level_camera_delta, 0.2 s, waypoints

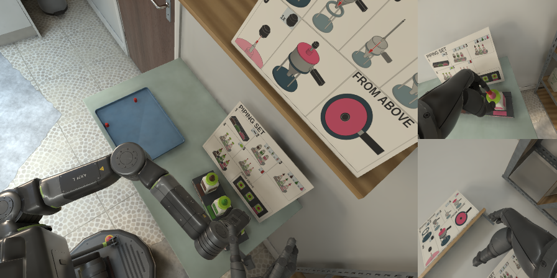R 170 514 42, 21 -11 97, 94 -26 -23, 96, tips 15 -12 123, 21 106 124, 4 106 125, -13 107 122, -28 104 102. L 209 854 90, 19 97 -15, -63 0 -77, 16, tips 15 -24 124, 15 -67 125, 7 -44 74, -10 -40 66, -21 -39 59. Base. Camera 1067, 11 89 44, 99 -13 0

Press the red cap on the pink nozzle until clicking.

R501500500500500500500 L501513500499500499501t500500500i500499501m500500500r500500498l500501501 B500500500
